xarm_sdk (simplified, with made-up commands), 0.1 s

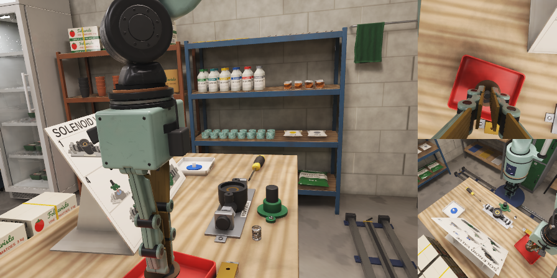R 727 559 74, 0 0 -100, 0 -100 0, 12. Camera 520 949 362, 27 -93 -23, -96 -27 -6
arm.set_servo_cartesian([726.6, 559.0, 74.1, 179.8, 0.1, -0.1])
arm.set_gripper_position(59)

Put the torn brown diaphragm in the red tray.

arm.set_servo_cartesian([726.6, 559.0, 51.1, 179.9, -0.1, -0.1])
arm.set_gripper_position(41)
